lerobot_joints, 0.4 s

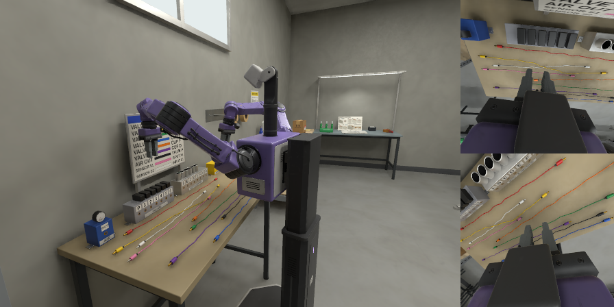R joints 143 46 70 121 93 96 -130, 396 -109 282, 20 11 -97, -16 -98 -14, 22. L joints 154 46 37 91 -15 -111 67, 497 312 296, 1 0 -100, 9 -100 0, 22. Torso joints 727. Base. Camera -390 943 521, 56 -80 -22, -82 -57 -2
{"right_j1.pos": 143.5, "right_j2.pos": 45.5, "right_j3.pos": 70.0, "right_j4.pos": 120.7, "right_j5.pos": 93.3, "right_j6.pos": 96.1, "right_j7.pos": -130.0, "right_grip.pos": 23, "left_j1.pos": 154.1, "left_j2.pos": 45.7, "left_j3.pos": 37.4, "left_j4.pos": 91.4, "left_j5.pos": -15.2, "left_j6.pos": -110.9, "left_j7.pos": 67.2, "left_grip.pos": 23, "t1.pos": 726.7, "forward.pos": 0.0, "left.pos": 0.0, "turn_left.pos": 0.0}

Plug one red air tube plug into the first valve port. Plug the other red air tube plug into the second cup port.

{"right_j1.pos": 136.5, "right_j2.pos": 52.8, "right_j3.pos": 65.8, "right_j4.pos": 128.6, "right_j5.pos": 78.9, "right_j6.pos": 75.5, "right_j7.pos": -105.7, "right_grip.pos": 23, "left_j1.pos": 157.3, "left_j2.pos": 48.8, "left_j3.pos": 33.4, "left_j4.pos": 95.8, "left_j5.pos": -19.3, "left_j6.pos": -106.7, "left_j7.pos": 73.5, "left_grip.pos": 23, "t1.pos": 726.7, "forward.pos": 0.0, "left.pos": 0.0, "turn_left.pos": 0.0}
